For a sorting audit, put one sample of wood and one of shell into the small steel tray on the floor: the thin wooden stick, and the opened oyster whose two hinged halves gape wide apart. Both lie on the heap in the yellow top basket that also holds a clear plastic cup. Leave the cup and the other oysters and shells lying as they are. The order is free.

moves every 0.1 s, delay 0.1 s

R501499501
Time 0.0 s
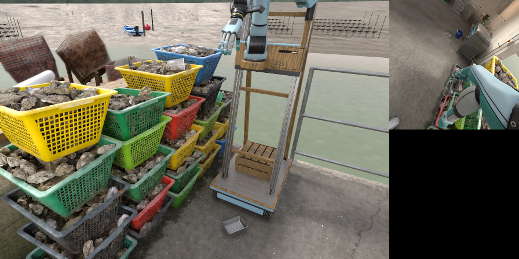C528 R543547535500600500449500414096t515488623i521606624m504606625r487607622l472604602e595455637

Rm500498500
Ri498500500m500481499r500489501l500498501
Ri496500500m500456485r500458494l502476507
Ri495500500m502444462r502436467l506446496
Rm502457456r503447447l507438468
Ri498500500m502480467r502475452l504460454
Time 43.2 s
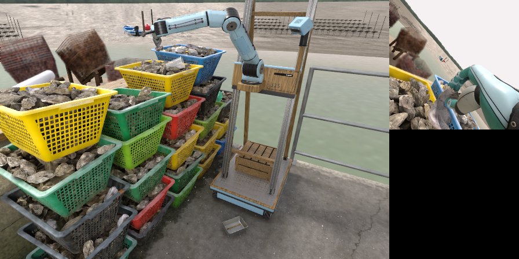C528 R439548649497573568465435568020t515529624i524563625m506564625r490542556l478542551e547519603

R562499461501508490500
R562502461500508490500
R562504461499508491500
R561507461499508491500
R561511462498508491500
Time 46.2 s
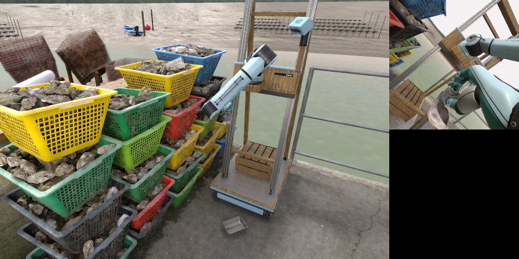C528 R547648581546578542529442576020t516529624i524564625m506564626r490543556l478542551e586560557

R528564486501513507500
R527564486501513507500
R526561487501512506500
R522552488501510505500
R517541491500508504500
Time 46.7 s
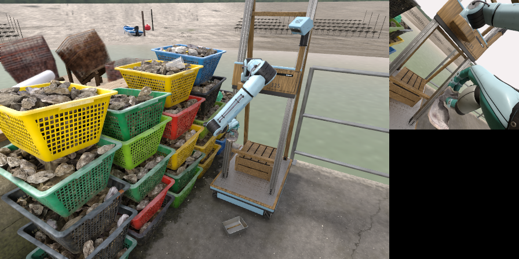C528 R560677574545582536549444567020t515529624i524563625m506564626r490543556l478542551e587579552

R510525495500505503500
hold
hold
R501499500
hold
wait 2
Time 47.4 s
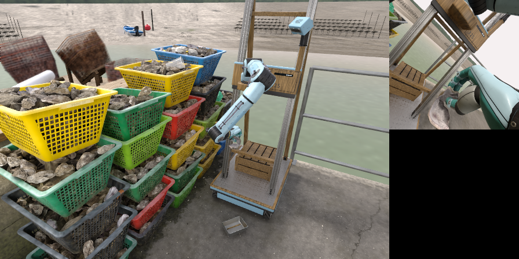C528 R563686572544583534555445563020t515529624i524563625m506564626r490543556l478542551e587587551

hold
R499499501
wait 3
R500499501
hold
hold
R500500501
R500502501e498501500
R500506501e495502500
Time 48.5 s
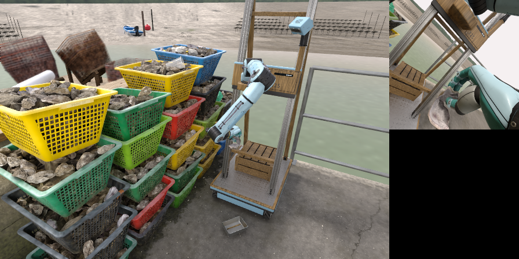C528 R563686572544583534554445563020t515529624i524563625m506564626r490543556l478542551e587587551

R500510500e495506499
R500514500
R500518500e495514498
R500522501t502519494m500491496e495518497
R500527501e494521496
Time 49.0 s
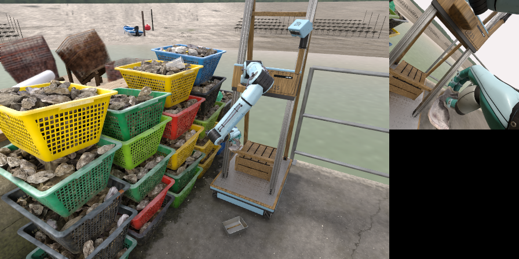C528 R562691572544583534554445563020t515529624i524563625m506564626r490543556l478542551e585590551

R500530501e495525496
R500533501e495528496
R501529500e496526496
R501527500e497524496
R501525500e497523496
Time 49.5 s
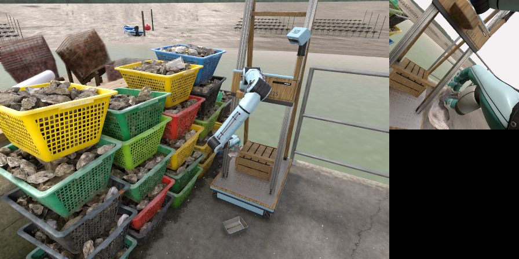C528 R562703572544583534554445564020t515529624i524563625m506564625r490543556l478542551e582600549

R500528501e497525496
R500527501e497525496
R500525501e497523496
R500527501e497525496
R500526500e497524496
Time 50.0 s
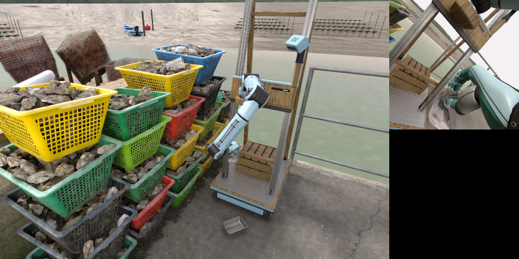C528 R562715572544583534554445563020t515529624i524563625m506564625r490543556l478542551e581610548

R500528500e497526496
R500524500e498523496
R500526501e498524496
R500526501e498524496
R501528501e497525496
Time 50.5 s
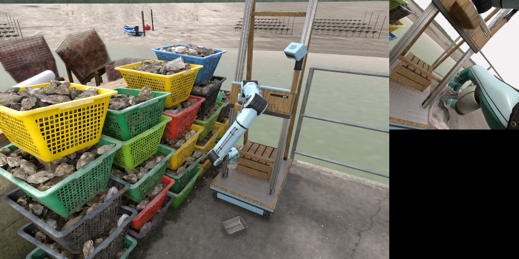C528 R562726572544583534554445563020t515529624i524563625m506564625r490543556l478542551e580620546

R501527501e498525496
R500525501e498523496
R500525500e498525496
R500524500e498523496
R500524501e498523496
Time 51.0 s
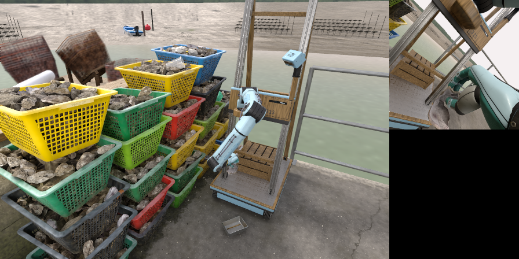C528 R562737572544583534554445564020t515529624i524563625m506564625r490543556l478542551e579631544

R500526501e498524496
R501528501e497526495
R501529500e497527495
R501529500e497527495
R500530500e498529495
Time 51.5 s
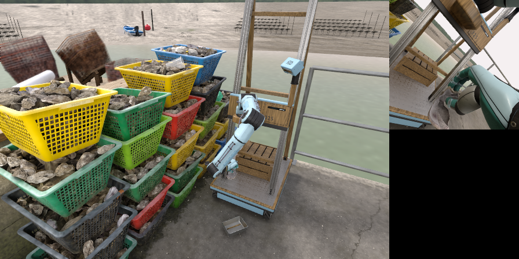C528 R562748572544583534554445564020t515529624i524563625m506564625r490543556l478542551e578641543

R500530501e498529495
R500529501e498528495
R500529501e497527495
R500529500e497527495
R500531500e497529495
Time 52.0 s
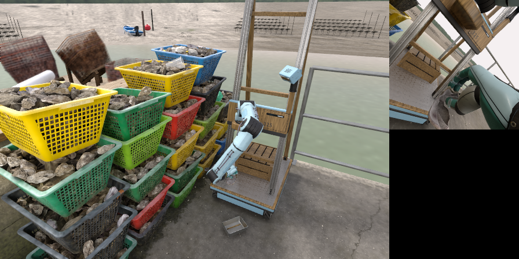C528 R562761572544583534554445564020t515529624i524563625m506564625r490543556l478542551e577653541

R501529501t503519494e497528495
R501530501e497529495
R500529501e496527495
R500530500e496528495
R500528501e497526495
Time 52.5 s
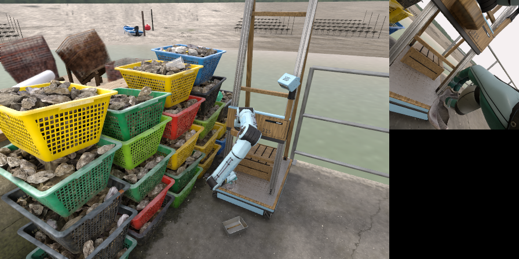C528 R563773572544583534554445563020t516529624i524563625m506564625r490543556l478542551e575664539

R501525501e498524496
R501521501e499521496
R500517500e499517497
R500513500e497513498
R500509500e498509498
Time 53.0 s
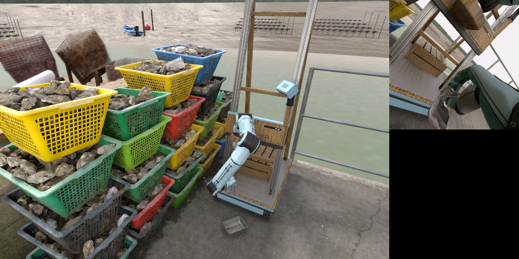C528 R563784572544583534554445563020t516529624i524563625m506564625r490543556l478542551e574674537

Re498504500
R500502501
hold
hold
hold
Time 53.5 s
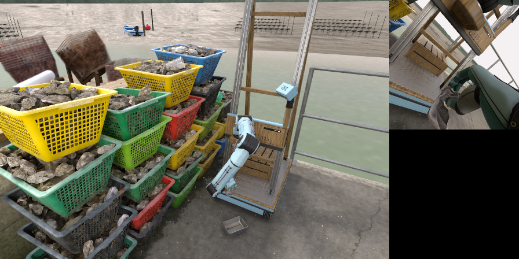C528 R563786572544583534554445564020t516529624i524563625m506564625r490543556l478542551e574676537

R505510498501504501500
R510522495503507503500
R515538491504512504500
R518548489505514506500
R520556489503515507500
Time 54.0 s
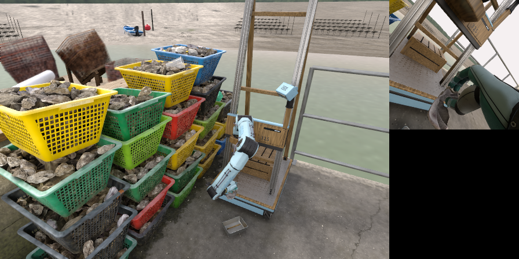C528 R566794570545583533561445557020t516529624i524563625m506564625r490543556l478542551e573681536

R521559489502514507500
R519560490499512508500
R518561490497510508500
R516560492495507508500e503541501
R514558493494505507500e504540502
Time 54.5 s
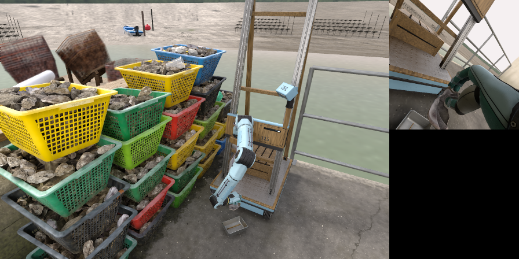C528 R573818566541587526575451544020t516529624i524563625m506564625r490543556l478542551e571699536

R510549495495502506500
R507537497495501505500
R504522499
hold
R500503500
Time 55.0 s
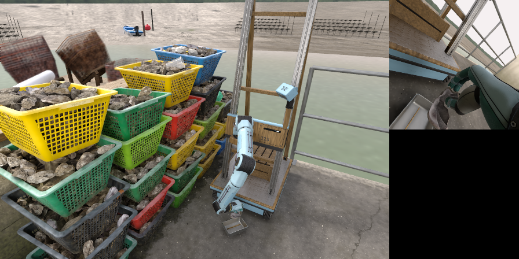C528 R577836564535591520580459545020t516529624i524563625m506564625r490543556l478542551e573712537

hold
Rt501519494
hold
R500505500
R500515500
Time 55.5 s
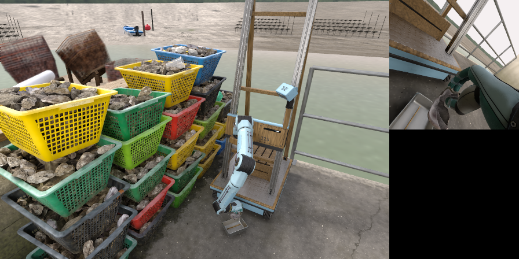C528 R577836564535592520580460545020t515529624i524563625m506564625r490543556l478542551e573712537

R500531500
R500545500
R500553500
R500554500
R500548500e495549518
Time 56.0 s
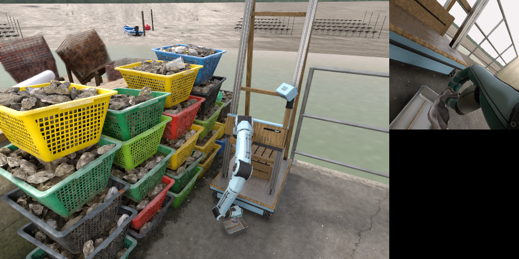C528 R577851564535591520580459545020t515529624i524563625m506564625r490543556l478542551e571725540

R500540500e497541517
R500531500e498533515
R500525501e497527513
R500518501t501510498i499494498m500496498
Rt501500500i500499500m500499500
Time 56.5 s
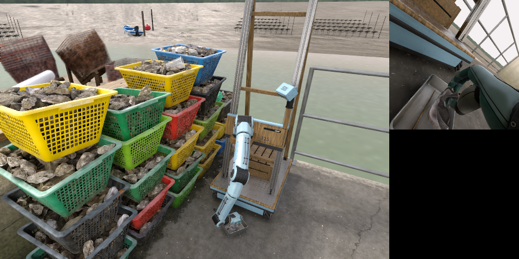C528 R577866564535591520580459545020t515529624i524563625m506564625r490543556l478542551e569741547

R500504500t500499500i500501500m500501500
Rt500499500
R501503500500500500500t500499500m500501500
Ri500501500m500501500
Rt500495500i500505500m500505500
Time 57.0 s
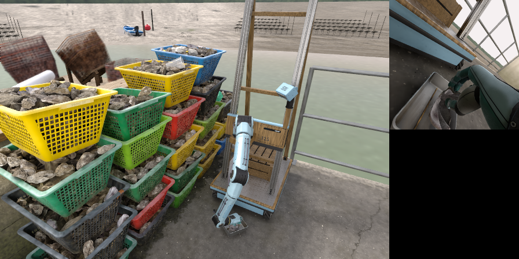C528 R577869564535591520580459545025t515526624i524565625m506566625r490543556l478542551e569744548

Rt500491500i499511500m500508500r500500503l500500503
Rt500491500i499509500m500508500r500499504l500499504
Rt500495500r500498507l501497506
Ri500501500l500498503
Rr500500503
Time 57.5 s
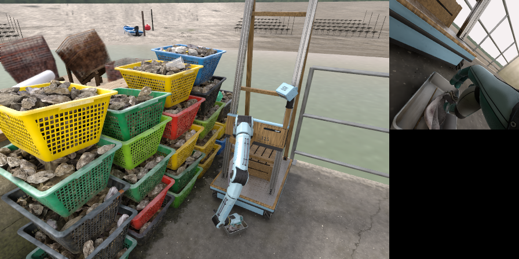C528 R577869564535591520580459545043t515517624i524575626m506575625r490541562l478540556e569744548

R498493499t500498500i500502500m500502500r500500502l500500502
R494484497r500500502
R490473495t500497500i500503500m500504500r500499503
R488465493t500497500i500503500m500504500r500499501l501500501
R488457493i500503500r500499501
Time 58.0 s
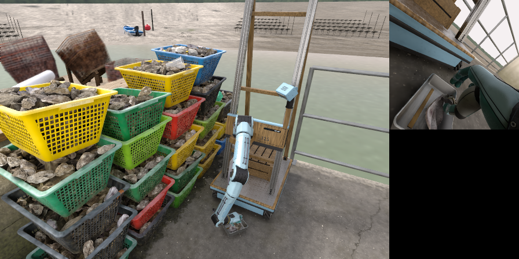C528 R575864563535591520580459545048t515515624i524578625m506578625r490541566l478540558e568741547

R489449493t500496500i500504500m500504500e501455482
R491444494t500498500m500502500l500499501e504450482
R493441496t500496500i500504500m500504500e507448483
R494445497t500498500i500502500m500502500
R495454498t500497500i500503500m500503500
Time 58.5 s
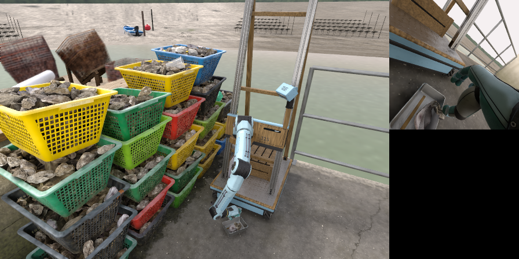C528 R571843560535592520580460545058t515510624i524583626m506583625r490540566l478539559e568722540

R497469498
R498483499
hold
R500497500
hold
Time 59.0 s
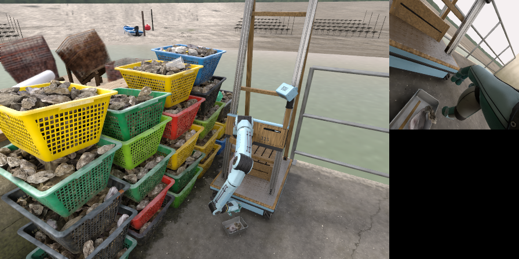C528 R570833560535591520580459545062t515508624i524585626m506585625r490540566l478539560e569711537

hold
hold
hold
hold
hold
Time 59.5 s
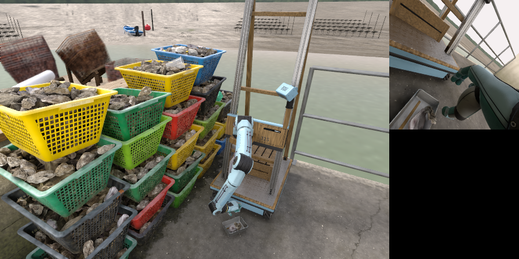C528 R570833560535591520580459545062t515508624i524585626m506585625r490540566l478539560e569711537

hold
hold
hold
hold
hold
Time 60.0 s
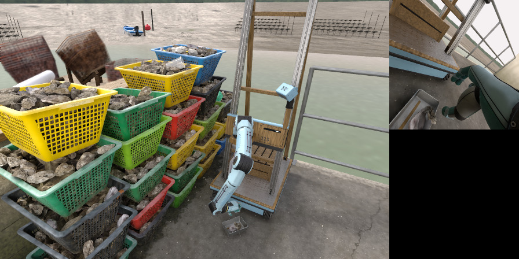C528 R570833560535591520580459545062t515508624i524585626m506585625r490540566l478539560e569711537

done
